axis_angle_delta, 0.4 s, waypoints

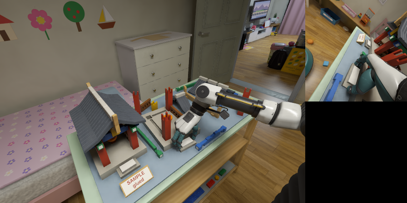R 458 -165 37, 2 -1 -100, 43 90 0, 72, tips 15 3 125, 24 90 126, 6 90 126, -10 40 60, -22 39 54. Base. Camera 292 262 545, 51 -66 -55, -82 -57 -7

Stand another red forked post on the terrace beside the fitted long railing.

position: -0.1 -1.0 2.7; rotation: -0.20 -0.97 0.10 0.1; gripper: 5.3; thumb: 0.0 1.1 0.0; index: 0.0 -0.9 0.0; middle: 0.0 -1.2 0.0; ring: 0.0 0.0 0.6; little: 0.0 -0.1 0.5
base: 0.0 0.0 0.0
